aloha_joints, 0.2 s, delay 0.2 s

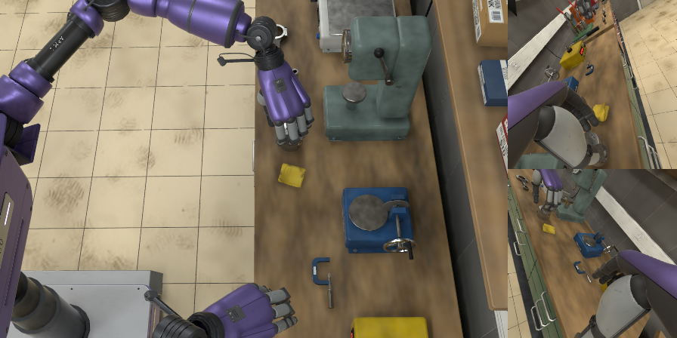R joints 97 41 -68 107 78 -79 30, 763 -169 242, 1 0 -100, 82 58 0, 168, tips 26 -19 216, 37 183 218, 7 183 219, -22 184 213, -49 181 180. L joints 119 52 -123 75 -41 58 121, 856 482 103, 0 0 -100, -43 90 0, 47, tips 26 -45 218, 36 -119 219, 7 -119 219, -22 -120 213, -49 -123 192. Torso joints 390. Camera 849 -521 1728, -4 47 -88, 100 1 -4
[2.079, 0.912, -2.140, 1.304, -0.717, 1.020, 2.109, 0.28, 0.026, -0.045, 0.218, 0.036, -0.119, 0.219, 0.007, -0.119, 0.219, -0.022, -0.120, 0.213, -0.049, -0.123, 0.192, 1.684, 0.718, -1.188, 1.865, 1.370, -1.387, 0.528, 1.00, 0.026, -0.019, 0.216, 0.037, 0.183, 0.218, 0.007, 0.183, 0.219, -0.022, 0.184, 0.213, -0.049, 0.181, 0.180, 0.390]

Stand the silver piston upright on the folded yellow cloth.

[2.059, 0.889, -2.123, 1.235, -0.699, 1.053, 2.078, 0.63, 0.026, -0.016, 0.218, 0.036, -0.148, 0.220, 0.007, -0.147, 0.219, -0.022, -0.149, 0.213, -0.048, -0.149, 0.192, 1.685, 0.718, -1.187, 1.865, 1.370, -1.387, 0.528, 1.00, 0.026, -0.018, 0.216, 0.037, 0.182, 0.218, 0.007, 0.183, 0.219, -0.022, 0.184, 0.213, -0.049, 0.181, 0.180, 0.390]
